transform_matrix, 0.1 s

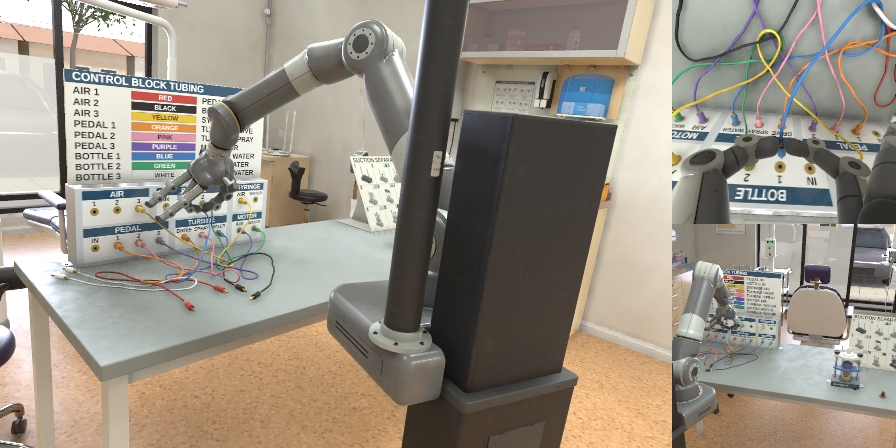R 693 300 983, 39 15 -91, -36 93 0, 5, tips 0 -18 158, 30 127 155, 0 10 160, -30 126 155. Base. Camera -573 540 1283, 87 -44 -24, -43 -90 10
matrix: -0.848 -0.355 0.393 0.693 -0.322 0.935 0.149 0.300 -0.420 0.000 -0.907 0.983; gripper: 0.005; thumb: 0.000 -0.018 0.158; index: 0.030 0.127 0.155; middle: 0.000 0.010 0.160; ring: -0.030 0.126 0.155
base: 0.000 0.000 0.000

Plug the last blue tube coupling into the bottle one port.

matrix: -0.848 -0.354 0.396 0.692 -0.320 0.935 0.150 0.300 -0.423 0.001 -0.906 0.983; gripper: 0.000; thumb: 0.000 -0.003 0.148; index: 0.030 0.128 0.154; middle: 0.000 -0.014 0.143
